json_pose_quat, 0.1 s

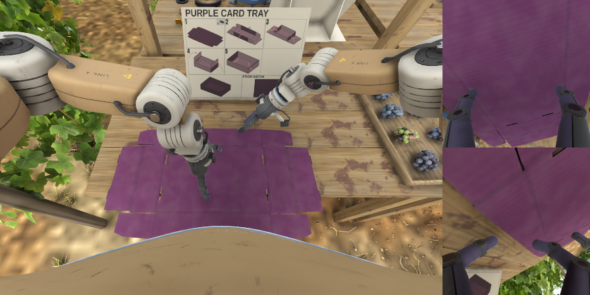R 480 -73 34, -6 59 -81, -82 44 38, 53, tips 0 -37 137, 0 32 131. L 303 24 53, 5 -22 -97, 97 -23 10, 126, tips 0 74 146, 0 -74 147. Base. Head 0 60. Camera 87 0 578, 49 0 -87, 0 -100 0
{"right": {"position": [0.480, -0.073, 0.034], "rotation": [0.119, -0.445, 0.840, 0.288], "gripper": 0.053, "thumb": [0.000, -0.037, 0.137], "index": [0.000, 0.032, 0.131]}, "left": {"position": [0.303, 0.024, 0.053], "rotation": [0.102, 0.782, 0.612, -0.046], "gripper": 0.126, "thumb": [0.000, 0.074, 0.146], "index": [0.000, -0.074, 0.147]}, "base": [0.000, 0.000, 0.000], "head": [-0.001, 1.049]}

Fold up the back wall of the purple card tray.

{"right": {"position": [0.480, -0.074, 0.034], "rotation": [0.121, -0.443, 0.841, 0.287], "gripper": 0.051, "thumb": [0.000, -0.035, 0.133]}, "left": {"position": [0.286, -0.008, 0.040], "rotation": [0.108, 0.718, 0.680, -0.100], "thumb": [0.000, 0.075, 0.146]}}
